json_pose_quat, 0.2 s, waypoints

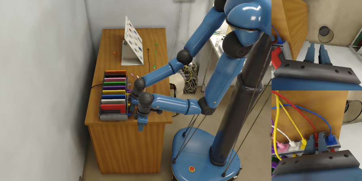R 563 56 789, 25 4 -97, -18 98 -1, 15. L 465 293 905, 12 2 -99, -12 99 1, 18. Base. Camera 342 1067 1915, 13 -72 -68, -99 -17 -1
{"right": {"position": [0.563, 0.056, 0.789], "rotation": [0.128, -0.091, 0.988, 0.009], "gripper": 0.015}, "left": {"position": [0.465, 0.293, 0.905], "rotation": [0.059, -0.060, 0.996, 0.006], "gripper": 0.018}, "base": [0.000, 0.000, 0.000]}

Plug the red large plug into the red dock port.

{"right": {"position": [0.569, 0.057, 0.789], "rotation": [0.131, -0.091, 0.987, 0.009], "gripper": 0.000}}
